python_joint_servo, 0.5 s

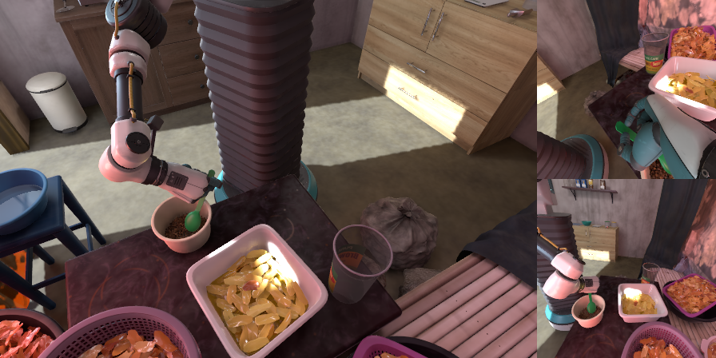R joints -3 56 45 119 -78 -49, 248 -512 139, -18 68 -71, 98 14 -11, 5, tips 17 33 107, 19 59 109, 7 46 63, -11 43 56, -22 41 51. Torso joints 457. Camera 696 -821 701, -43 52 -73, 78 63 -1
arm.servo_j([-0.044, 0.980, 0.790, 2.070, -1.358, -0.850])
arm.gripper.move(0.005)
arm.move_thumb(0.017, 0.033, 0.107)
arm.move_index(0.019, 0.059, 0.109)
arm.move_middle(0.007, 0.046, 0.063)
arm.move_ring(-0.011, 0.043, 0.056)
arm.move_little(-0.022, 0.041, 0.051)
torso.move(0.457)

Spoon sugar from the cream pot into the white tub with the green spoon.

arm.servo_j([-0.059, 0.954, 0.830, 1.947, -1.243, -0.890])
arm.gripper.move(0.001)
arm.move_thumb(0.020, 0.050, 0.097)
arm.move_index(0.021, 0.043, 0.099)
arm.move_ring(-0.011, 0.044, 0.056)
